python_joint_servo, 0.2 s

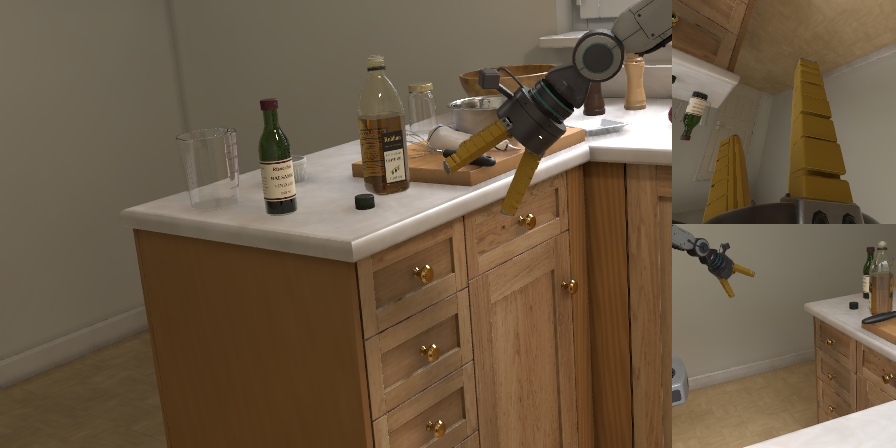R joints -26 -3 124 11 152, 459 198 286, 67 33 -66, -67 65 -36, 101. Torso joints 371. Camera -340 1337 597, 66 -71 -25, -74 -66 -10
arm.servo_j([-0.457, -0.045, 2.159, 0.184, 2.647])
arm.gripper.move(0.101)
torso.move(0.371)

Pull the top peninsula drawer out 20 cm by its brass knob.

arm.servo_j([-0.457, -0.046, 2.160, 0.184, 2.646])
arm.gripper.move(0.061)
